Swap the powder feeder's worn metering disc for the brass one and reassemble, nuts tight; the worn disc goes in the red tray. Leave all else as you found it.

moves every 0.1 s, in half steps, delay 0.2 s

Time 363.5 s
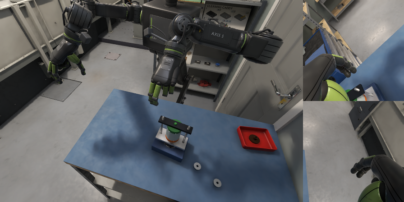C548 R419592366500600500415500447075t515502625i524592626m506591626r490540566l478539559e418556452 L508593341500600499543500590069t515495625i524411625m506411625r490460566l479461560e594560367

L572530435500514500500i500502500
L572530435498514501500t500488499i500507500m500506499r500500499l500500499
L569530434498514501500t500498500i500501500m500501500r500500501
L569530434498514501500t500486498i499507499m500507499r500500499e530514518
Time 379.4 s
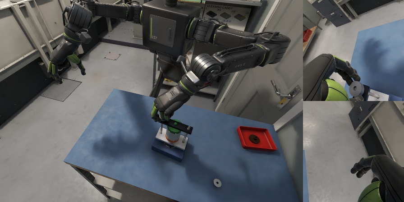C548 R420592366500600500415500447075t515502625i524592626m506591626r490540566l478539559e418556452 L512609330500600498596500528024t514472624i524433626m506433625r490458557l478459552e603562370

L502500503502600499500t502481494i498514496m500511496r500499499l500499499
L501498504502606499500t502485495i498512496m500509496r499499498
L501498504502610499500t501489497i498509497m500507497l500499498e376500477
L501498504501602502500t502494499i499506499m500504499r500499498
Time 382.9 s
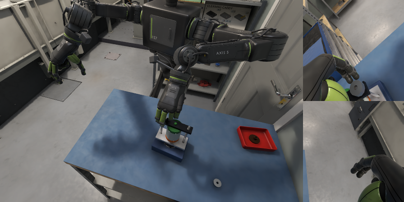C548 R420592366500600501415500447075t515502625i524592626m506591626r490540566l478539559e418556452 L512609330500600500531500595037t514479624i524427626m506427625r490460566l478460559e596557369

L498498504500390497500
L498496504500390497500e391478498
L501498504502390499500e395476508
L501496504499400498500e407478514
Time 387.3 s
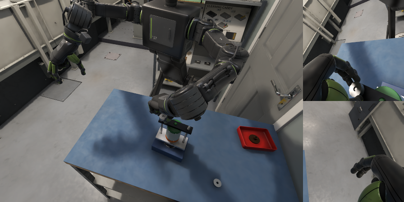C548 R419592366500600500415500447075t515502625i524592626m506591626r490540566l478539559e418556452 L512609330499600501544502410023t514472624i524435625m506434625r490457556l478458550e568568361

L503498505499460498500t501497500i500502500m500501500
L503498505497430500500t500501500i500499500m500499500
L502498503500404500500t501503500i500497500m500497500e602500516
L502498503500390500500t501505500i500495500m500496500
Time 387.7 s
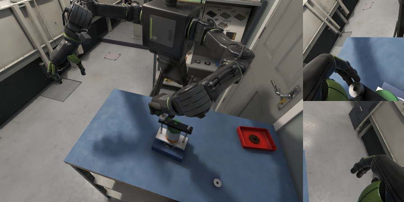C548 R419592366500600500415500447075t515502625i524592626m506591626r490540566l478539559e418556452 L512609330500600500561500421024t513473624i524435625m506434625r489457556l478458550e573568361

L502498503498388501500t501505500i500493500m500495500r501502503l500500502
L500496503500398503500t501504500i499494500m500496500r501502506l501502505e574484529
L497496502500408503500i499497500r500501505l501503506
L495496503498412501500t501501500r500501503l501501503
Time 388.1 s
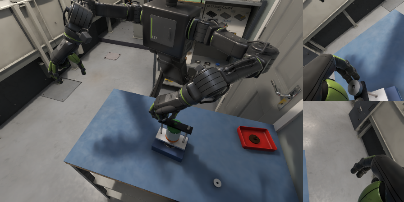C548 R420592366500600500415500447075t515502625i524592626m506591626r490540566l478539559e418556452 L513610330501600500599499487035t514478624i524428625m506427625r490458557l478458551e595568366

L496496505498416501500i500501500m500501500r500500502l501502503e519476513
L497494507498418501500r500500502l501501503
L496496505498416501500r500500502
L497498502498414501500r500500502e471470494
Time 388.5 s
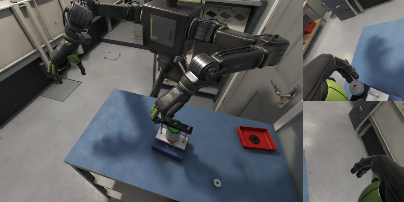C548 R420592366500600501415500447075t515502625i524592626m506591626r490540566l478539559e418556452 L512609330501600500586500550038t515479624i524427625m506426625r490460562l479461556e604563371

L498498501500410500500r500500502l500500501
L497496502500400500500r500500502
L497496502499392498500e409462479
L497498502499390498500
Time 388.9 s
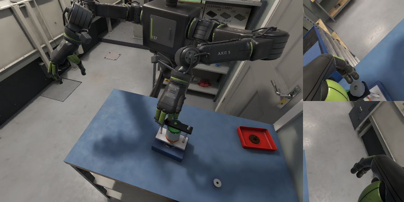C548 R420592366500600501415500447075t515502625i524592626m506591626r490540566l478539559e418556452 L512609330500600500537500593037t515479624i524427625m506427625r490459565l479461559e599557370

L497498502499388498500r500500501e392476486
L498498504500388497500
L500496503502388499500e393498495
L499498506502390499500e397494504
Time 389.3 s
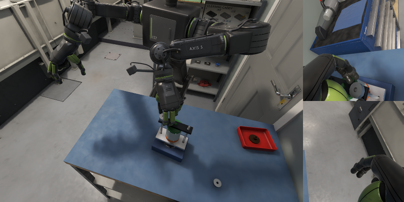C548 R419592366500600501415500447075t515502625i524592626m506591626r490540566l478539559e418556452 L512609330500600499456501590037t515479624i524427625m506427625r490460566l479461559e579550366

L499498506502404499500e411492509
L499498506500444500500
L501498504
hold
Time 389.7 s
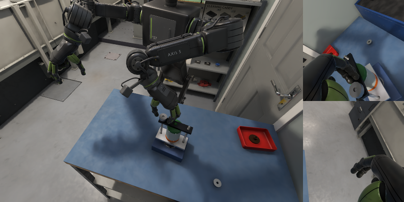C548 R419592366500600500415500447075t515502625i524592626m506591626r490540566l478539559e418556452 L511609330500600500407500537037t515479624i524427625m506427625r490460566l479461559e559549366

hold
hold
hold
hold
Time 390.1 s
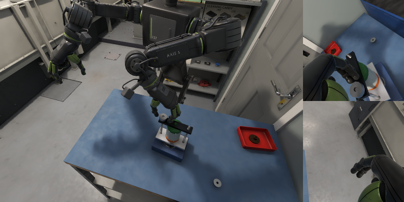C548 R420592366500600500415500447075t515502625i524592626m506591626r490540566l478539559e418556452 L512609330500600500406500534037t515479624i524427625m506427625r490460566l479461559e557549366

hold
L501498502
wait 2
Lt500498500i500502500m500502500
Lt500496500i500505500m500505500
L500498503t500496500m500505500
L500498503500502500500t500496500i500505500m500505500
L500498503500516500500t500496500m500504500
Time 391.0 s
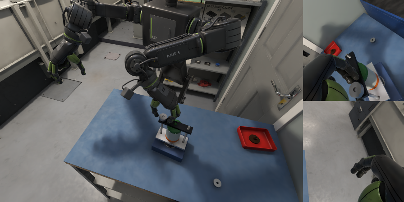C548 R419592366500600500415500447075t515502625i524592626m506591626r490540566l478539559e418556452 L511609330500600501406500534034t515478624i524429625m506429625r490460566l479461559e557549366

L502498503500536500500t500496499m500503499
L504498502500568500500t502479494i499510497m499510496r500500498l500499499e546484502
L501498502500596500500t504465485i498517494m499517492r500500497l501500497
L502496503500608500500t503466486m499515493
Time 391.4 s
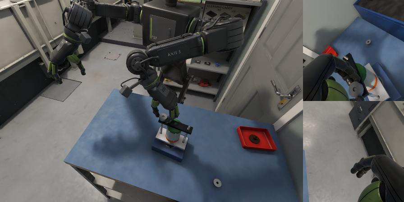C548 R419592366500600500415500447075t515502625i524592626m506591626r490540566l478539559e418556452 L511610330501600501412500547025t515474624i524434625m506433625r490460566l479461559e560548366

L504496502498610501500t503465485i497517494m500517493r500500497l501499497e599504506
L504496502500610503500t502468486i497516494m500516493r500500497l501500497
L504496502501610502500t501473490i498513496m500513495
L504498502500606500500t500480494i499510498m500510497r500500497l500500498e592532516
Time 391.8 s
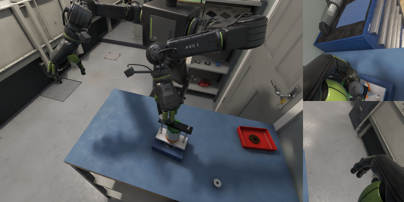C548 R419592366500600500415500447075t515502625i524592626m506591626r490540566l478539559e418556452 L511610330501600500469500595021t516471624i524436625m505435624r490460563l479461556e578547367

L504498502498602501500t499487496i499506498m500506498l500500498
L504496502501592502500t498492498i499504499m501504499r500499497
L503498500501584502500t498495499i499503499m501503499l500499498
L503498500501580502500t498498499i499503499m501503499l500499499
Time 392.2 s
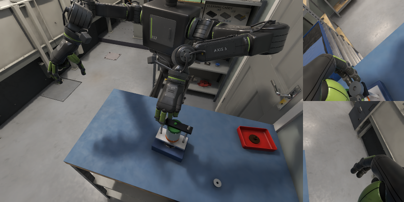C548 R420592366500600500415500447075t515502625i524592626m506591626r490540566l478539559e418556452 L512610330501600499547500588022t516471624i524435625m506434625r491460560l479461553e598553370

L503498500501578502500t498495499i499504499m500504499r499499499
L503498500501578502500t498492498i499506499m500506498l500499500
L503498500501580502500t499486496i499508498m500508497r499499499e479548481
L501498502501586502500t500481494i498511497m500511496r500499499l500499500
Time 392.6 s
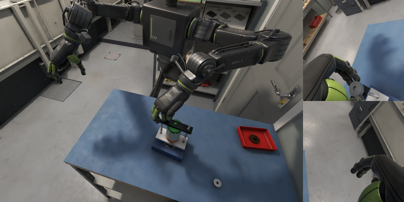C548 R420592366500600500415500447075t515502625i524592626m506591626r490540566l478539559e418556452 L512610330500600499593500538024t516472624i524434625m506434625r490459557l479460552e603561371

L503498500503594500500t500483495i498510497m499510497
L501498502502602499500t499485496i498509498m499509497r500499499l500499499
L501498502500608500500t499487496
L501498502501610502500t499489497i499508498m500508497e379502475
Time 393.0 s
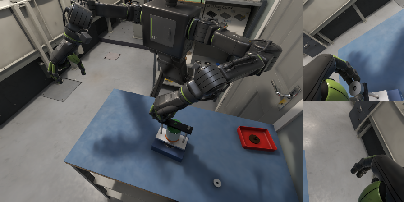C548 R420592366500600500415500447075t515502625i524592626m506591626r490540566l478539559e418556452 L512610330500600499598500481022t516471624i524434625m507434625r490458557l478459552e596567367

L501498502503606500500t499491498i499506498m501506498
L500496503502568499500t499494498i499505498m501505498
L501498504502526499500t498495499m501504499
hold
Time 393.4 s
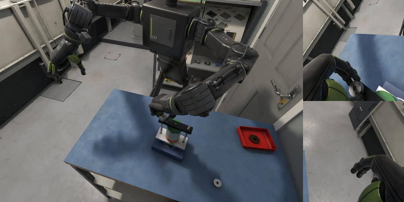C548 R420592366500600500415500447075t515502625i524592626m506591626r490540566l478539559e418556452 L512610330498600500554501416022t515471624i524434626m506434625r490457556l478458551e573568361

L502496503t499491498i499506499m500506498
hold
L500498503500498497500t500492498i499504499m500505498
L501498504499484498500t500497499i500502499m500502499
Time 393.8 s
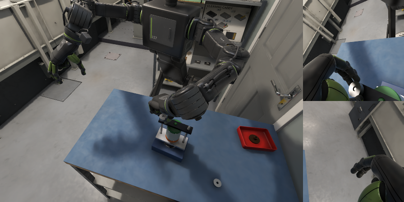C548 R420592366500600500415500447075t515502625i524592626m506591626r490540566l478539559e418556452 L512610330498600500544501410023t514472624i524435625m507433626r490457556l478458551e569568361

L502498503500466500500t500501500i500499500m500499500
L502498503500436500500t500503500i500497500m500497500e567498504
L502498503500406500500t501505500i500495500m500495500
L502496503498392501500t501507500i499494500m500494500r500502504l500501501
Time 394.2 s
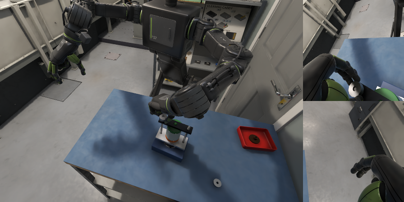C548 R419592366500600500415500447075t515502625i524592626m506591626r490540566l478539559e418556452 L512610330499600500560501420025t513473624i524434625m507432626r490457556l478458551e578568362

L501496504498390501500t501505500i499494500r500501503l501502505e597490530
L499496506500398503500t501502500i500497500m500498500r500503504l500502504
L497496507500410503500m499500500r500501505l501502506e552478525
L496498505500416500500i500501500
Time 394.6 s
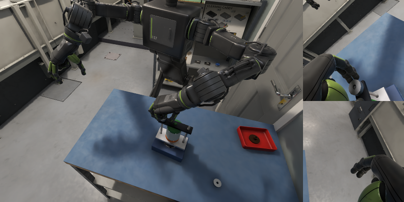C548 R420592366500600500415500447075t515502625i524592626m506591626r490540566l478539559e418556452 L513610330500600499597499477037t514479624i524428625m507426626r490459559l478459552e595567366

L498498504500416500500m500501500r500500504l501500504
L500498503500418500500l500500502
L498496504498418501500r500500502
L497496502498416501500e471466494
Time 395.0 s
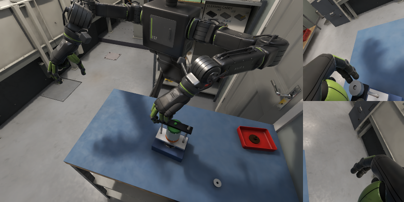C548 R419592366500600500415500447075t515502625i524592626m506591626r490540566l478539559e418556452 L512610330500600499591500542037t515479624i524427625m506426626r490460564l479461558e604563371

L497496502500412500500
L497496502500404500500e434462483
L497500502499394498500
L498496501499390498500
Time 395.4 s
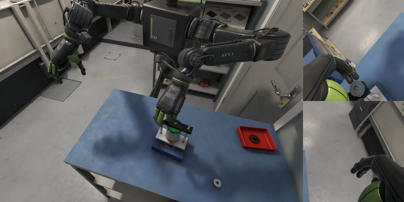C548 R420592366500600500415500447075t515502625i524592626m506591626r490540566l478539559e418556452 L512610330500600499548501587037t515479624i523427625m507427626r490460566l478461559e599557370

L498498501500388497500e391476484
L500498503502388499500
L498498504500388497500e393496495
L499500506500390497500e393490504
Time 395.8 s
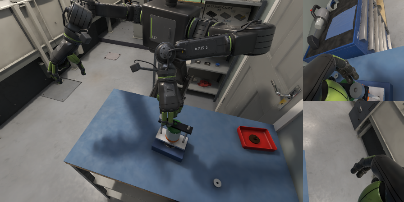C548 R419592366500600500415500447075t515502625i524592626m506591626r490540566l478539559e418556452 L512610330500600499470501595037t515479624i523427625m507427626r490460566l478461559e580550366

L499498506502396499500
L499494506500436500500
L501498504502478499500
hold
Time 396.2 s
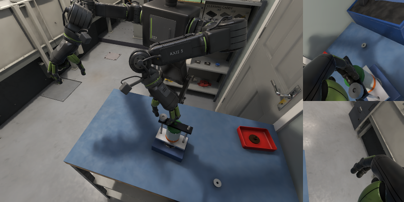C548 R419592366500600500415500447075t515502625i524592626m506591626r490540566l478539559e418556452 L511609330501600500410501543037t515479624i523427625m507427626r490460566l478461559e559549366

L502498503500500500500
hold
hold
Lt500496500i500505500m500506500
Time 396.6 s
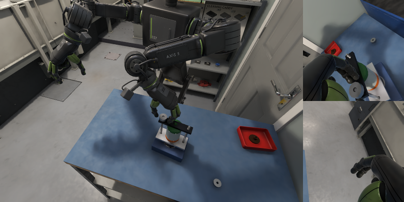C548 R420592366500600500415500447075t515502625i524592626m506591626r490540566l478539559e418556452 L512609330501600500406501534037t515479624i523427625m507427626r490460566l478461559e557550366

hold
Li500505500
L501498504500504500500t500497500i500504500m500504499
L501498504500518500500t500497500m500503500
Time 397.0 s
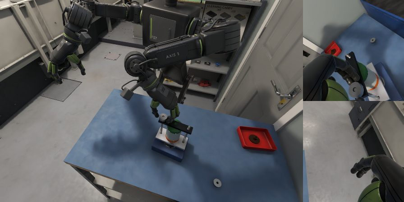C548 R419592366500600500415500447075t515502625i524592626m506591626r490540566l478539559e418556452 L511610330501600500406501534029t515476624i523431625m507432626r490460566l478461559e557550366

L501498502500536500500t500497500e521488502
L501498502501566502500t500493499i500504499m499504499
L502498503501596502500t502474491i498513496m499513494r500500498l501499498
L502498503500608500500t504463484i498519493m499519491r500500497e588494504
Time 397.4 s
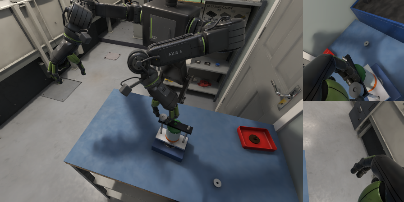C548 R419592366500600500415500447075t515502625i524592626m506591626r490540566l478539559e418556452 L511610330501600500415501553025t515474624i524434625m507434626r490460566l478461559e560549366

L502498503498610501500t503465485i498517494m500517492l501499497
L504498502501610502500t502468487r500500497e602516509
L504498502501608502500t501473490i497514496m500514495r500500497l500500498
L504498502498604501500t500480493i497510497m499511496l500500498
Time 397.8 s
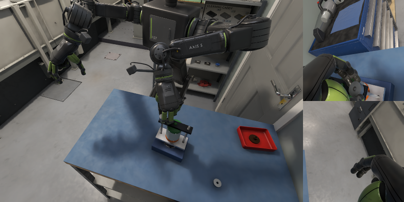C548 R419592366500600500415500447075t515502625i524592626m506591626r490540566l478539559e418556452 L511610330501600500480500598021t517471624i525436625m506435625r490460563l479460557e578548367

L502498503498602501500t499486496i498507498m499507497r500500497l500500498e576534517
L504498502501594502500t498492498i499505499m499505498l500499498
L504498502501584502500t498495499i499504499m500504499r500499497l500499498
L504498502501578502500t497497499i499503499m500504499l500499498
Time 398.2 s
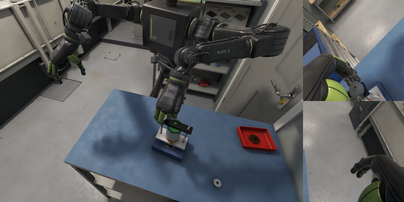C548 R420592366500600500415500447075t515502625i524592626m506591626r490540566l478539559e418556452 L512610330501600499555501584022t517472624i524435625m506435625r490460560l479460554e598554370

L504498502501578502500t497497499m500503499r500499499
L503498500501578502500t498495499i499505499m500505498r500499500e492534489
L503498500502580499500t499491498i499507498m500507497
L504500502502584499500t500485496i499510497m500510496
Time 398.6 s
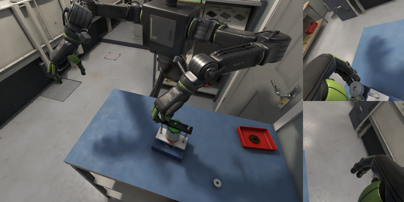C548 R419592366500600500415500447075t515502625i524592626m506591626r490540566l478539559e418556452 L512610330500600499593501537024t515472624i524434625m506434626r490459558l478459552e604560371

L501500502503590500500t500483495i498512497m500511496r499499499
L501498502503598500500t500484495
L501498502503606500500t500485496i498510497l500500499
L501498502502610499500t499488496i499509497m500509497r500499499e379508475
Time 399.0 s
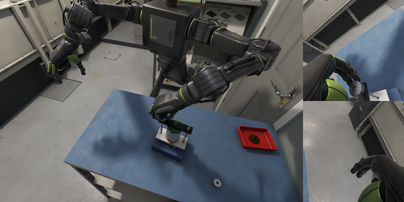C548 R419592366500600500415500447075t515502625i524592626m506591626r490540566l478539559e418556452 L512610330500600499596500473022t515471624i524435625m506434625r490458557l478459552e596566367

L501498502502608499500t499490497i499508497m500508497
L502498503502572499500t499491498i499507498m500507498
L502498503502528499500i498508498m500508497l500499500
L502498503502506499500t500486496i498510497m500510496
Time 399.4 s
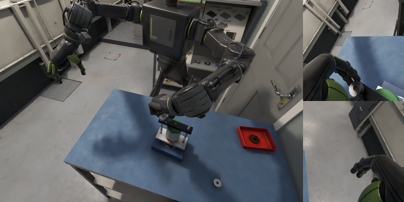C548 R419592366500600500415500447075t515502625i524592626m506591626r490540566l478539559e418556452 L512610330499600500550500413022t515472624i524435625m506434625r490457556l478459551e573568361

hold
L502498503502498499500t500489497i499508498m500508497
L502498503502486499500t500496499i499503499m500503499
L502498503502468499500t500501500i500499500m500499500e531496503
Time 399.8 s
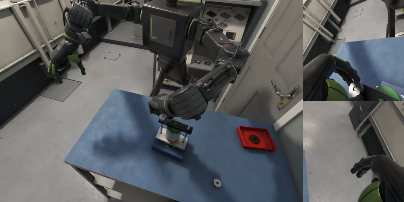C548 R420592366500600500415500447075t515502625i524592626m506591626r490540566l478539559e418556452 L512610330499600500544501410022t515472624i524435625m507434625r490457556l478458551e569568361

L502498503499436498500t501503500i500497500m500497500
L502498503499406498500t501505500i500495500m500495500
L502498503501392502500t501507500i499493500m500494500r500502503l500501501e607496523
L501496504501388502500t500505500i499494500m500494499r500501503l501502505
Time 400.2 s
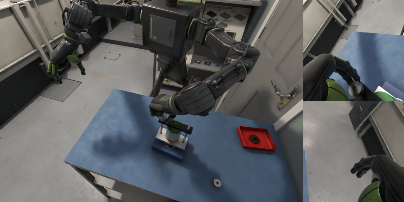C548 R419592366500600500415500447075t515502625i524592626m506591626r490540566l478539559e418556452 L512610330500600499572499430027t514474624i524433625m507432626r490457556l478458551e577567362

L499496506501396502500i500497500m500498499r500502507l501503505e574480529
L496494505501406502500l501502505
L496496505501414502500i500501500m500501500r500500504l500500503
L498498504498418501500r500500502l500500502
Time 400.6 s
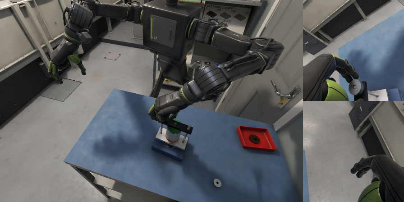C548 R420592366500600500415500447075t515502625i524592626m506591626r490540566l478539559e418556452 L512610330500600499599500510038t515479624i524426625m507426625r490459562l478461556e601564369

L500498503498420501500r500500502l500500502e506476508
L500498503500420500500
L498496504500418500500l501500501e477486492
L497496502500414500500r500501501
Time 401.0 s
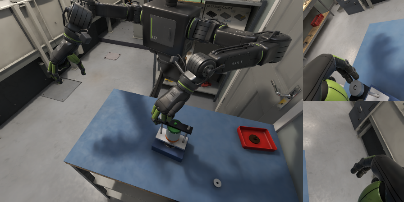C548 R420592366500600501415500447075t515502625i524592626m506591626r490540566l478539559e418556452 L512610330500600499581500559038t515480624i524427625m507427625r490459565l478461559e604560371

L497498502500406500500
L498498501499396498500
L497498502499390498500e399468478
L497496502499388498500
